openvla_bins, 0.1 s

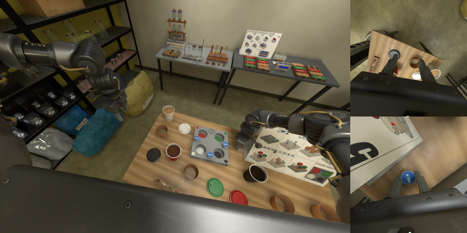R 433 202 794, 9 68 73, -72 55 -42, 38. L -265 -13 596, 0 60 80, 18 -78 59, 55. Base. Camera 777, 0 -61 -80

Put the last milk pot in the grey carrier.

128 128 128 128 128 128 69 128 128 128 128 128 128 127 128 128 128
